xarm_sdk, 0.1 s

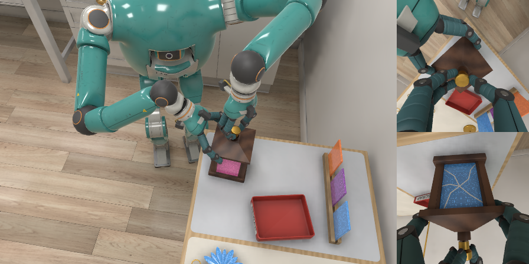R 535 101 905, 29 66 -69, -91 41 1, 110, tips 0 -65 145, 12 60 146, -12 63 147. L 548 130 976, 0 0 -100, -39 92 0, 19, tips 0 18 145, 12 -17 147, -12 -18 147. Base. Camera 1018 -67 1691, -55 11 -83, 17 98 1
right.set_servo_cartesian([534.8, 101.2, 905.0, 179.6, 46.1, -114.3])
right.set_gripper_position(740)
right.move_thumb(0.0, -65.2, 145.4)
right.move_index(11.5, 59.9, 146.3)
right.move_middle(-11.5, 63.5, 146.9)
left.set_servo_cartesian([548.0, 130.5, 975.9, 179.8, 0.4, -157.3])
left.set_gripper_position(126)
left.move_thumb(0.0, 18.5, 145.4)
left.move_index(11.5, -17.1, 146.7)
left.move_middle(-11.5, -17.6, 146.7)
base.move(0.0, 0.0, 0.0)

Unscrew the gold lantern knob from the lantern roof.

right.set_servo_cartesian([534.4, 101.2, 904.9, 179.8, 46.3, -114.1])
right.set_gripper_position(639)
right.move_thumb(0.0, -31.2, 147.3)
right.move_index(11.5, 37.5, 148.7)
right.move_middle(-11.5, 34.1, 148.8)
left.set_servo_cartesian([548.3, 130.5, 976.9, 180.3, 0.6, -161.3])
left.set_gripper_position(30)
left.move_thumb(0.0, 15.5, 144.4)
left.move_index(11.5, -15.0, 145.8)
left.move_middle(-11.5, -15.6, 145.7)
base.move(0.1, -0.1, 0.0)
